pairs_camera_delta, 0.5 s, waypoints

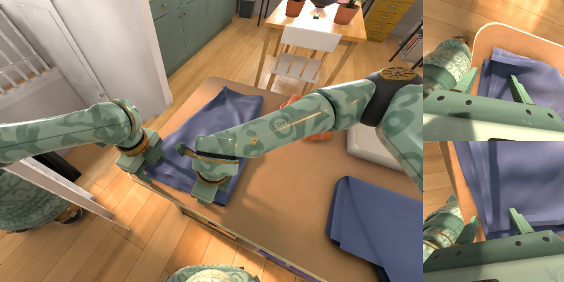R -10 128 463, -9 50 86, 38 -78 50, 69. L -167 80 495, 9 57 81, 38 -78 50, 69. Base. Head 0 53. Camera 462, 0 -61 -80

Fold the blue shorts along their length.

R: position x=+0 y=+1 z=+1 rotation rx=+0.1 ry=+0.0 rz=+0.0 grip=+1 | L: position x=+1 y=+2 z=+3 | base forward=+0 left=+0 turn_left=+0.0 | head pan=+0.0 tilt=-0.1
